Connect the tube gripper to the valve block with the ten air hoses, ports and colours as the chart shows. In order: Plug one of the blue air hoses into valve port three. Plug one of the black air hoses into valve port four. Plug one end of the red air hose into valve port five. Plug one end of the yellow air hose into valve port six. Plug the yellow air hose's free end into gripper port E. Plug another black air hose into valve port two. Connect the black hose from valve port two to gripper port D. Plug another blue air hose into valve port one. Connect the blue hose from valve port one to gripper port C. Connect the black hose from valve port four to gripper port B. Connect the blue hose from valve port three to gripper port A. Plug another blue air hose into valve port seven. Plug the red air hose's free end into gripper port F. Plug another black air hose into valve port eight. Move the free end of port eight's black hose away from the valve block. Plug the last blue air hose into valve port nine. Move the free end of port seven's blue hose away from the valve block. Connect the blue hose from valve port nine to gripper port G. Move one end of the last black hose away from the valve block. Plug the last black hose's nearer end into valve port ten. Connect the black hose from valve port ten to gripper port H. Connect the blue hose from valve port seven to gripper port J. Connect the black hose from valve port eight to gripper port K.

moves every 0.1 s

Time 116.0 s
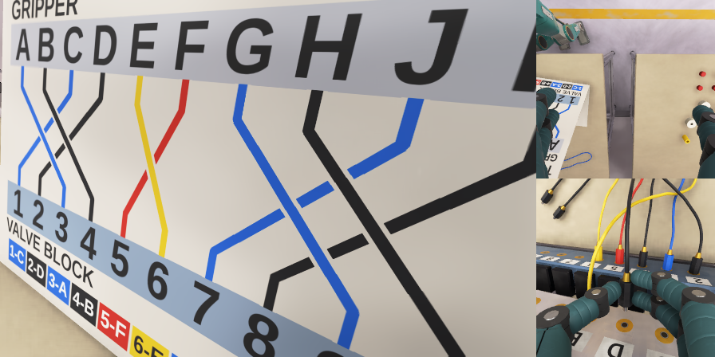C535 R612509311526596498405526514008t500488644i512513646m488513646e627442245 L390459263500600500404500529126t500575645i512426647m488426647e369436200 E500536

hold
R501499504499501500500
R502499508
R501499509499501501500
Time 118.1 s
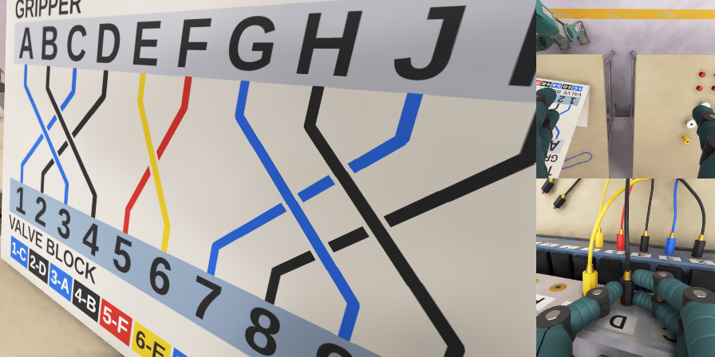C535 R614508319525597494404526514008t500489644i512514646m488513646e623442252 L390459263500600500404500529126t500575645i512426647m488426647e369436201 E500536

R503499507
R501500503
R500501500
R499501497t500511495i500490496m500490496
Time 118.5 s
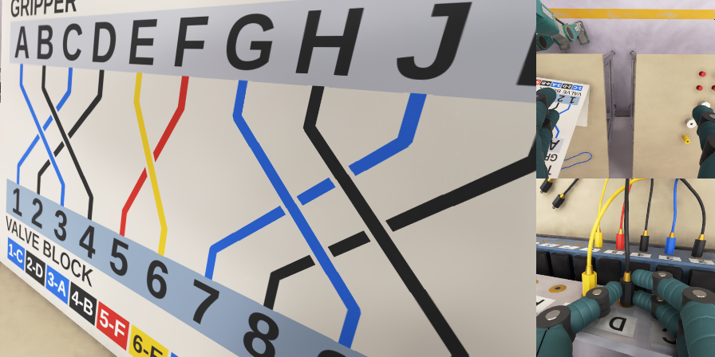C535 R614508317525597496404526515008t500489644i512514646m488513646e624441250 L390459263500600500404500529126t500575645i512426647m488426647e369436200 E500536

Rt500504498i500497499m500497499
R499500498t500499500i500501500m500501500
Rt500498500i500503500m500502500
Rt500497500i500504500m500503500
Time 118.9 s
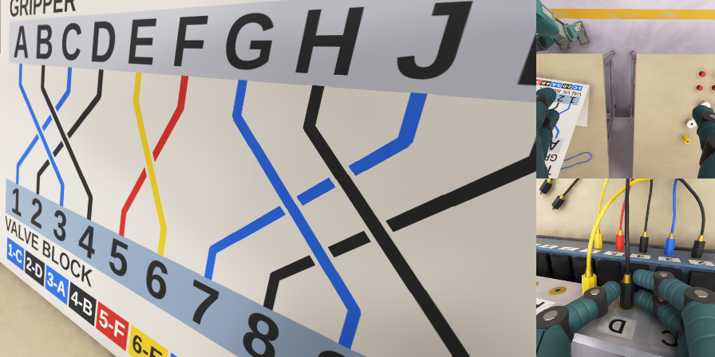C535 R613508317525597496405526515012t500486644i512516646m488515647e624441249 L390459263500600500404500529126t500575645i512426647m488426647e369436200 E500536

Ri500503500m500503500
Rt500498500
Rt500497500
Rt500497501m500501500
Rt500497501
R500499499
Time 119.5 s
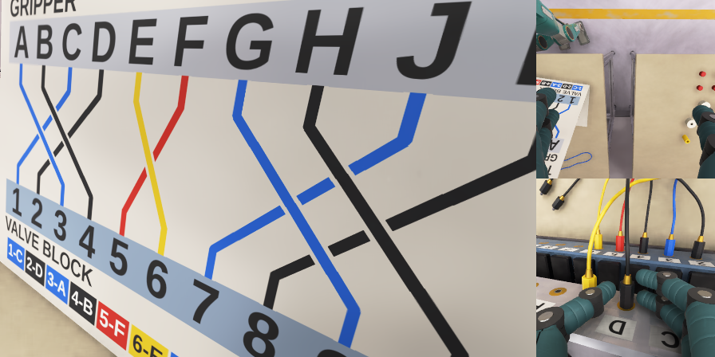C535 R613508317525597496405526515019t500482645i512518646m488518647e624441249 L390459263500600500404500529126t500575645i512426647m488426647e369436200 E500536

R498494495
R496488488 L500501501t500497500i500503500m500503500
R495481481 L497507503t500495502i500504502m500504502
R494478477 L493515507500501500500t500497500i500503500m500503500
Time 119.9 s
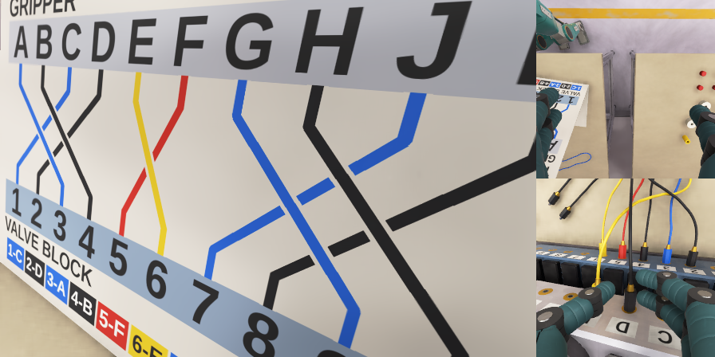C535 R612501310526597496405526515020t500481645i512518646m488518647e626439245 L390461264500600500404500529126t500572646i512429647m488429647e369436200 E500536

R495483481499498501500 L488526514500502500500t500496500i500504500m500504500
R498490487499497502500t500499500i500501500m500501500 L484537520500502500500t500493499i500507499m500507499
R500491485500495503500 L480545524500502500500t500490499i500510499m500510499
R502487478500492505500t500498500i500502500m500502500 L478548526500503500500t500491499i500510499m500510499
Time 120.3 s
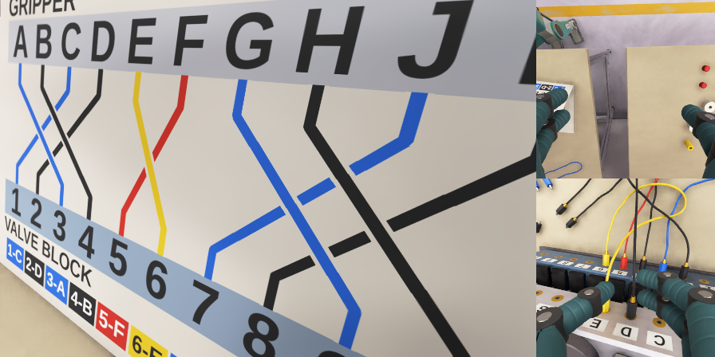C535 R611496303522597498403522509021t500480645i512519646m488519647e630438238 L382478274500600499405501532107t500562646i512439647m488439647e368436201 E500536

R503480466500489507500m500501500 L478549526501503500500t500493500i500511500m500511500
R504475456500487508500t500498500i500502500m500502500 L478550526501503500500t500494500i500512500m500512500
R505472450500485509500m500501500 L478550527501503501500t500494500i500512500m500512500
R505471447499485509500m500501500 L478549528501503501500t500493500i500512500m500512500
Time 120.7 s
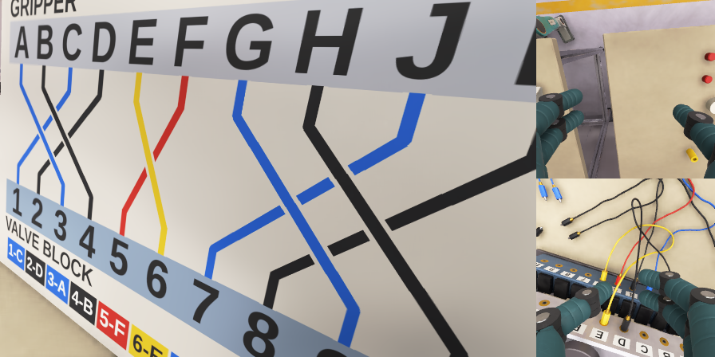C535 R613485283511599502401511488025t500478645i512521646m488520647e637439218 L372501285500600500407500536085t500555646i512453647m488453647e367442209 E500536

R505472450498486508500t500499500m500501500 L480546526500503500500t500493500i500512500m500512500
R504475457497487507500 L482540522500503500500t500492500i500512500m500512500
R503481468497490506500 L486530517t500491500i500512500m500512500
R502488479498494504500 L492519511501501501500t500491500i500512500m500512500
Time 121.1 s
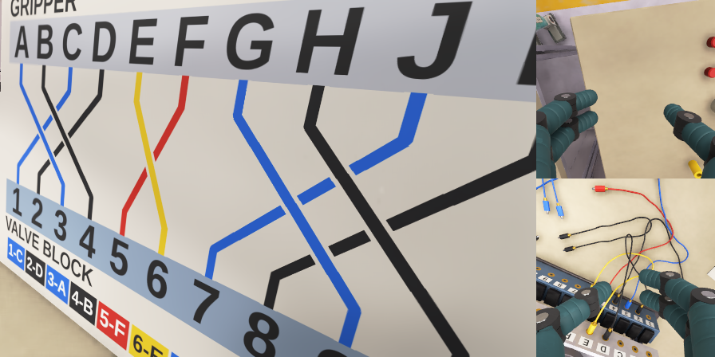C535 R615475266501600501404501472026t500478645i512521646m488521647e639443201 L365516294501600499408501539061t500545646i512467647m488467647e366450219 E500536

R502495490499497502500 L496509506t500491500i500505500m500505500
Lt500489500i500505500m500505500
R500500500 L500500500t500488500i500504500m500504500
Lt500495500i500501500m500501500
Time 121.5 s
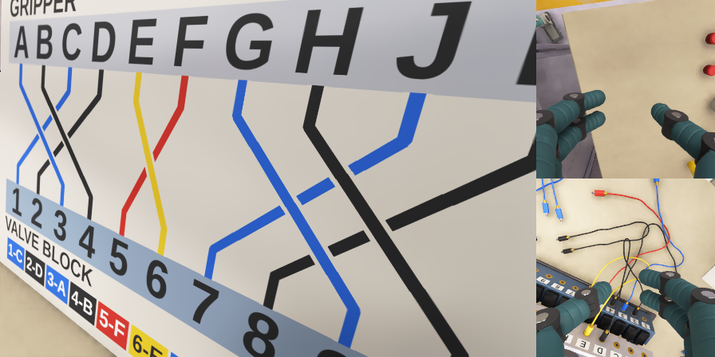C535 R615474265500600500405500470026t500478645i512521646m488521647e639443199 L364518295500600500408500539042t500532646i512473647m488473647e365451220 E500536

Lt500495499i500507499m500507499
Lt500496500i500501500m500501500
Lt500493499i500504499m500504499 B500499495
Lt500487497i500508498m500508498 B501498486
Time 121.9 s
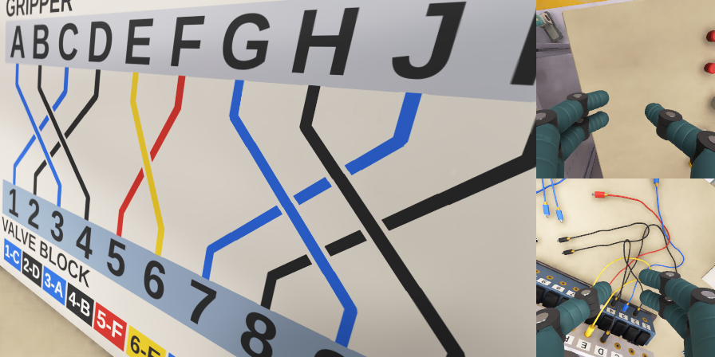C535 R615474265500600500405500470026t500478645i512521646m488521647e639443200 L364518295500600500408500539032t500526645i512477646m488477646e365451219 E500536

Lt500499500i500498500m500498500 B501497476
Li500496501m500496501 B501495466
B502494457
B502493448
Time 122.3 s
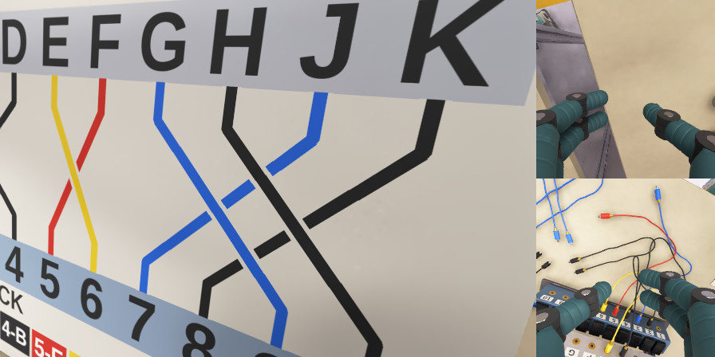C535 R615474265500600500405500470026t500478645i512521646m488521647e639443202 L364518295500600500408500539034t500526645i512475647m488475647e365451217 E500536

B502492441
B502491435
B502490431
B503489426
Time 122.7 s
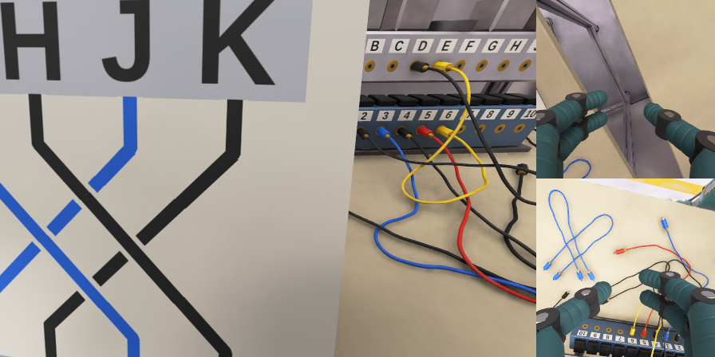C535 R615474265500600500405500470026t500478645i512521646m488521647e638443203 L364518295500600500408500539035t500526645i512475647m488475647e364451216 E500536

B503489422
B503489422
B502489421
B502489422
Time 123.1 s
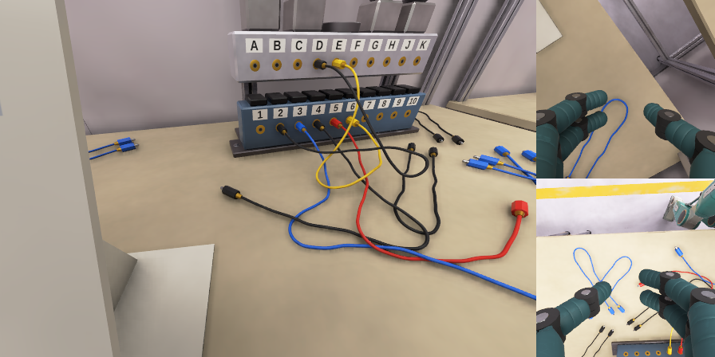C535 R615474265500600500405500470026t500478645i512521646m488521647e638443203 L364518295500600499408500539035t500526645i512475647m488475647e364451216 E500536

B503489424
B503489428
B502490432
B502491438
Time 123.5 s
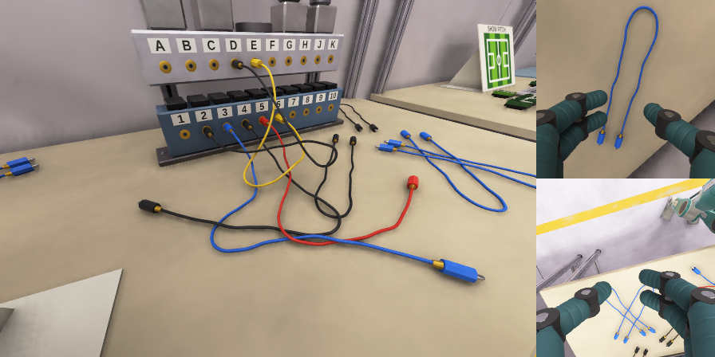C535 R615475265500600500405500470026t500478645i512521646m488521647e638443202 L364518295500600499408500539035t500526645i512475647m488475647e364451216 E500536

B502493445
B502494454
B501495462
B501496471
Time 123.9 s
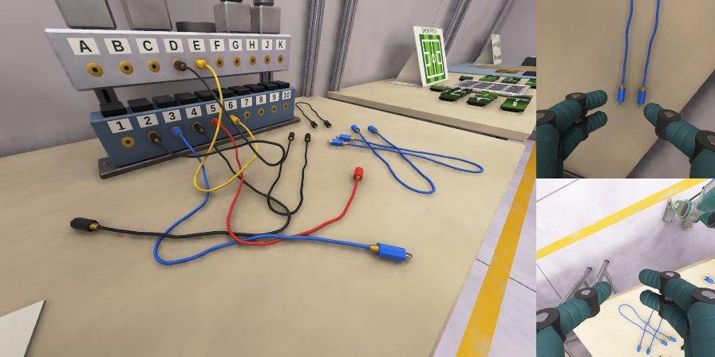C535 R615475265500600500405500470026t500478645i512521646m488521647e639443200 L364518295500600499408500539035t500526645i512475647m488475647e365451218 E500536

B501497481
B501498491
hold
hold
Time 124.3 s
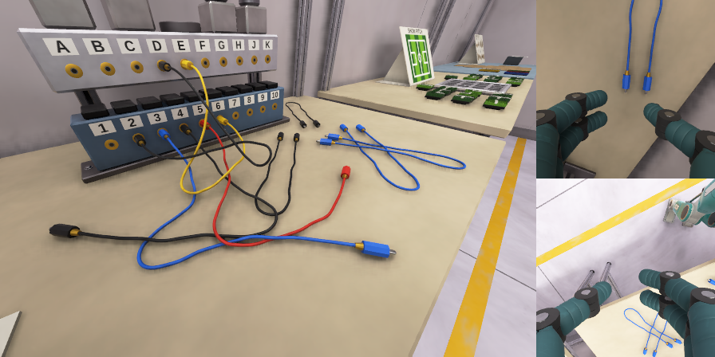C535 R615475265500600500405500470026t500478645i512521646m488521647e639443199 L364518295500600500408500539035t500526645i512475647m488475647e365451220 E500536

hold
hold
hold
L499503501t500499500
L498508501500501500500t500496499i500504499m500504499
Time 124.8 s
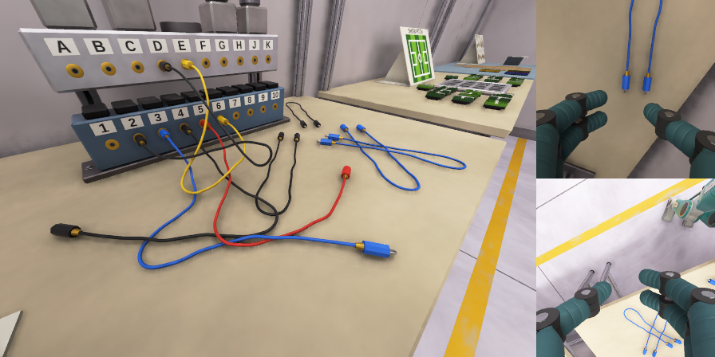C535 R615475265500600500405500470026t500478645i512521646m488521647e639443199 L364518295500600500408500539034t500526645i512475647m488475647e365452220 E500536

L499518501t500497500i500503500m500503500
L499525500t500495499i500504499m500504499
L500524500t500489497i500509498m500509498
L500518500t500498500i500502500m500502500
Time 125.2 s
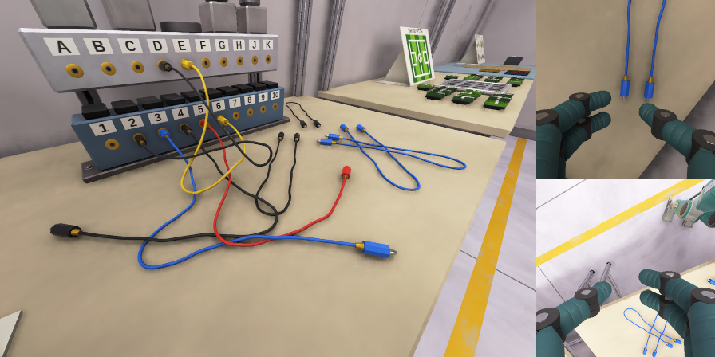C535 R615474265500600500405500470026t500478645i512521646m488521647e639443199 L363528295500600499408500540023t500520644i512480646m488480646e365454221 E500536

L500510500t500494498i500506499m500506499
L500504500t500506502i500497501m500497501
Lt500505502
Li500496501m500496501
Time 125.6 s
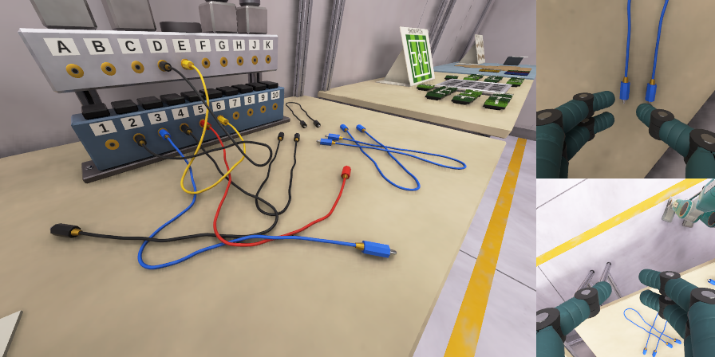C535 R615474265500600500405500470026t500478645i512521646m488521647e639443199 L364530295500600500408500540023t500521645i512481646m488481646e365455222 E500536

L500501500
L500505500
L500512500500501500500
L501521500500502499500
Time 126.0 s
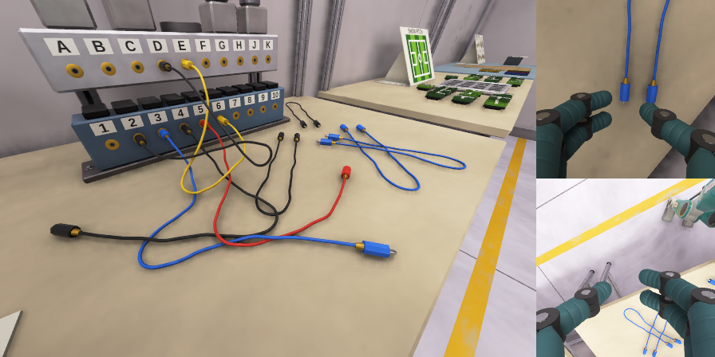C535 R615474265500600500405500470026t500478645i512521646m488521647e639443199 L364533295500600500409500541026t500522646i512479646m488479646e365456222 E500536

L501528500501502499500t500499500
L500531500501502500500t500496499i500502500m500502500
L500528501t500497500
L500521500t500496499i500502500m500502500
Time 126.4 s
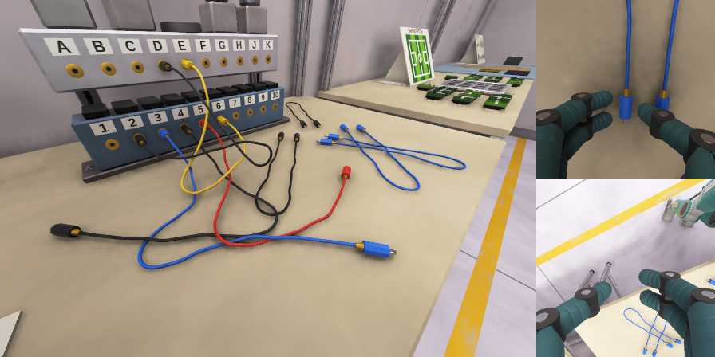C535 R615474265500600500405500470026t500478645i512521646m488521647e639443199 L364546295500600500410500543022t500520645i512480646m488480646e365462224 E500536

L500514500t500490497i500507498m500507498
L500507500t500498500i500502500m500502500
Lt500495498i500504499m500504499
Lt500491496i500508498m500508498
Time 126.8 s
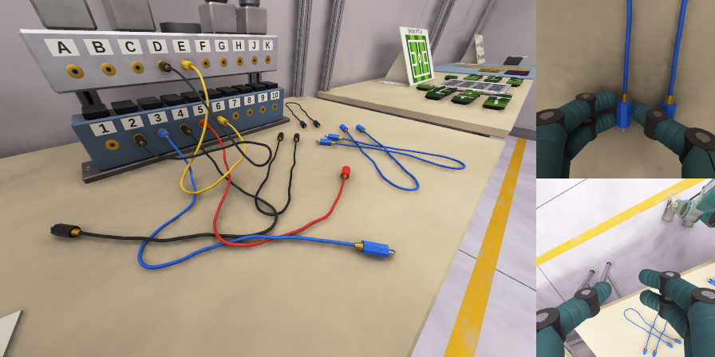C535 R615475265500600500405500470026t500478645i512521646m488521647e639443199 L364549295500600501410500543013t500514644i512484645m488484645e365463225 E500536

Lt500485493i500512496m500512496
Lt500487495
hold
Lt500488495i500511497m500511497
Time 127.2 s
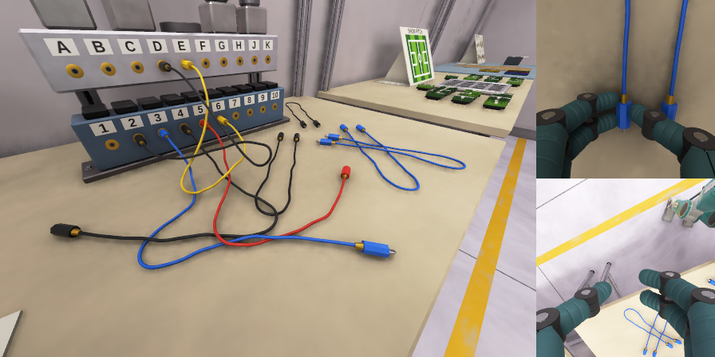C535 R615475265500600500405500470026t500478645i512521646m488521647e639443199 L364549295501600501410500543008t500511643i512486645m488486644e365463225 E500536

Li500512496
Lt500487494
hold
hold
L499501500500500500500
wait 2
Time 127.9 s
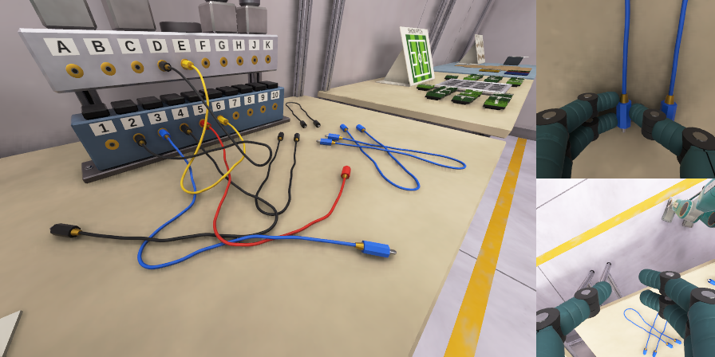C535 R615474265500600500405500470026t500478645i512521646m488521647e639443199 L364548295501600501410501543008t500511643i512486645m488486645e365463224 E500536

L500501500
L500500500
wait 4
Lt500493497i500506498m500506498
Lt500499500i500501500m500501500
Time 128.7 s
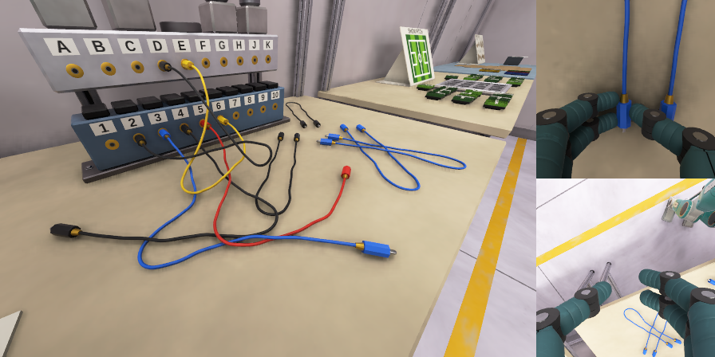C535 R615474265500600500405500470026t500478645i512521646m488521647e639443199 L364548295501600501410500543008t500512643i512486645m488486645e365463224 E500536

L499501500t500501500i500499500m500498500
L499503499i500499500
L499505498t500497499i500503499m500503499
L499506498t500490496i500508498m500509498
